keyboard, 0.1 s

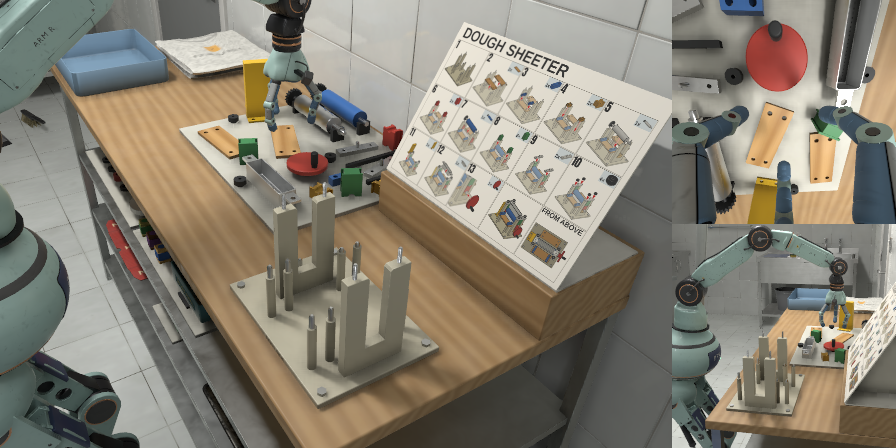R -94 548 1224, -2 100 -3, -100 -2 -2, 89, tips 0 -53 147, 45 26 147, -45 26 147. Base. Camera 660, 1 56 83, 100 -2 0

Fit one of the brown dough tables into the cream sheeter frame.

> a4 f13 w19 q2 z2
